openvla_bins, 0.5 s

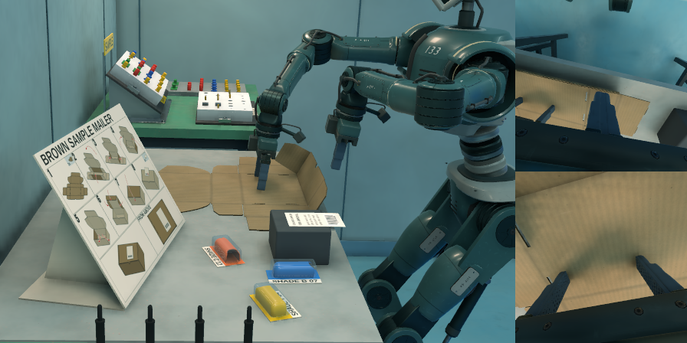R 6 19 1893, -16 94 29, 6 31 -95, 100. L 185 -18 1678, -19 89 42, 0 43 -91, 0. Base. Camera 1398, 4 -95 -30

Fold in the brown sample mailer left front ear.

128 137 131 128 128 128 231 137 179 140 129 101 160 0 128 128 128
